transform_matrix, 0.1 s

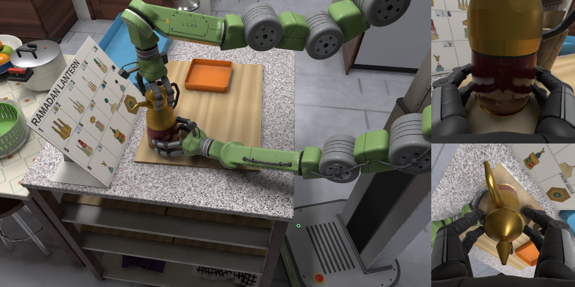R 691 -228 208, -1 0 -100, 45 -89 0, 69, tips 18 -42 147, 18 42 146, -18 43 146, -18 -43 146. L 682 -221 53, 75 -65 -14, -65 -76 0, 100, tips 18 58 147, 18 -58 147, -18 -59 147, -18 59 147. Base. Camera 652 572 879, -11 -65 -75, -98 19 -2
right matrix: 0.894 0.448 -0.005 0.691 0.448 -0.894 0.001 -0.228 -0.004 -0.003 -1.000 0.208; gripper: 0.069; thumb: 0.018 -0.042 0.147; index: 0.018 0.042 0.146; middle: -0.018 0.043 0.146; ring: -0.018 -0.043 0.146
left matrix: 0.108 -0.654 0.749 0.682 -0.093 -0.757 -0.647 -0.221 0.990 0.001 -0.143 0.053; gripper: 0.100; thumb: 0.018 0.058 0.147; index: 0.018 -0.058 0.147; middle: -0.018 -0.059 0.147; ring: -0.018 0.059 0.147
base: 0.000 0.000 0.000

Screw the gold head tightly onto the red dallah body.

right matrix: 0.896 0.445 -0.002 0.691 0.445 -0.896 0.001 -0.229 -0.002 -0.002 -1.000 0.202
left matrix: 0.109 -0.654 0.749 0.682 -0.093 -0.757 -0.647 -0.221 0.990 0.001 -0.143 0.053; gripper: 0.085; thumb: 0.018 0.028 0.146; index: 0.019 -0.005 0.139; middle: -0.017 -0.004 0.139; ring: -0.017 -0.003 0.136
